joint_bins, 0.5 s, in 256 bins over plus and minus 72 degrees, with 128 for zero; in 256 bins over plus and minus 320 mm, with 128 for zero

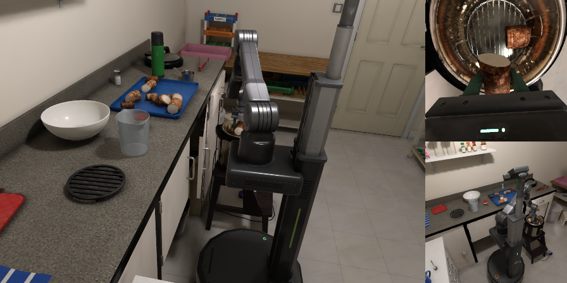R joints 76 68 77 0 35 19, 129 -546 770, 0 1 -100, -100 9 0, 54. Torso joints 530. Base. Camera 154 1137 1640, 7 -86 -50, -99 -11 6

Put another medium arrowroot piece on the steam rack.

128 148 118 128 118 128 120 128 128 128 128
